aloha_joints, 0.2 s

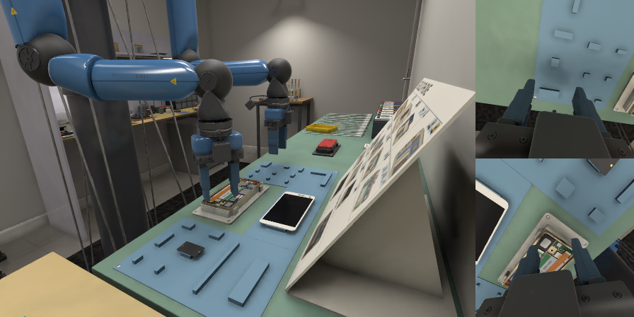R joints -24 -4 92 0 -87 66, 378 -84 54, 0 1 -100, -67 -74 0, 50. L joints 4 -9 98 0 -90 -4, 380 236 67, 0 0 -100, 0 -100 0, 59. Torso joints 831. Base. Camera 666 -489 282, -49 82 -30, 86 50 -4
[0.073, -0.149, 1.714, 0.005, -1.567, -0.073, 0.63, -0.412, -0.076, 1.602, 0.005, -1.523, 1.148, 0.53, 0.831, 0.000, 0.000, 0.000]

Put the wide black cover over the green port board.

[0.072, -0.149, 1.714, 0.004, -1.566, -0.072, 0.63, -0.253, -0.093, 1.618, -0.006, -1.526, 1.321, 0.53, 0.831, 0.000, 0.000, 0.000]
